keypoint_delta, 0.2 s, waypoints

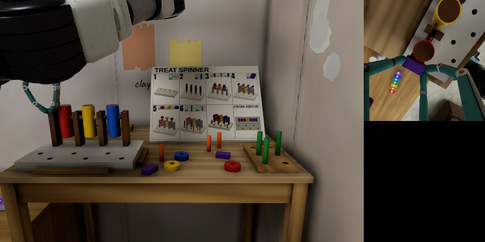R -404 141 719, -1 100 2, 0 2 -100, 28, tips 0 -48 201, 6 2 199, -6 2 198. Camera 287, 0 24 97, 100 1 0

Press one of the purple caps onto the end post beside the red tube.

R499503500501500485501500514t500524497i494483494m507483494
